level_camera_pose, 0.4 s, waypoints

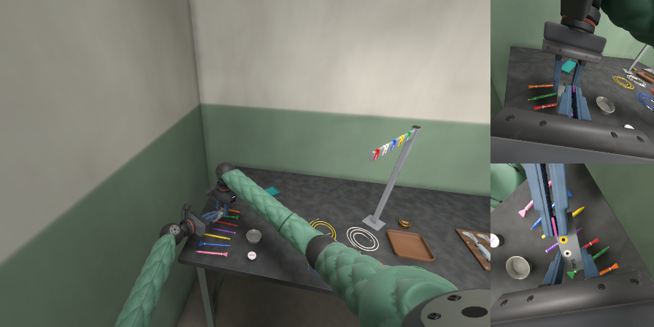R -109 754 756, -12 98 -18, -82 0 57, 31. L -135 721 707, 67 22 71, 73 -4 -68, 6. Camera 848, 0 54 84, 100 0 0
R473688439488598482418500557031 L466680427567522571573496432006

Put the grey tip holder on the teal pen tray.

R473688439487597482418500557000 L466683426567522571573496432000
